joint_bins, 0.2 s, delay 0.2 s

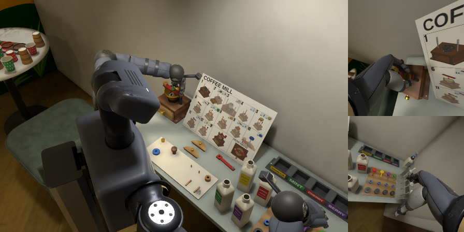R joints 82 85 -64 131 -106 78 -133, 441 -330 1140, 0 0 -100, 100 0 0, 96, tips 15 -12 123, 21 106 124, 4 106 125, -13 107 122, -28 104 102. L joints 75 82 -90 106 46 -75 93, 481 525 968, -1 0 -100, -51 -86 1, 19, tips 17 -30 124, 23 -63 125, 6 -64 124, -10 -40 63, -21 -40 57. Torso joints 756. Base. Camera -23 -544 1939, 28 66 -70, 91 -41 -1

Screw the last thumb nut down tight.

130 127 130 127 131 131 127 255 128 128 128 128 128 128 128 128 128 128 128 128 128 128 128 127 137 130 118 171 167 39 8 128 125 127 128 130 127 128 130 127 128 128 126 127 128 127 124 128 128 128
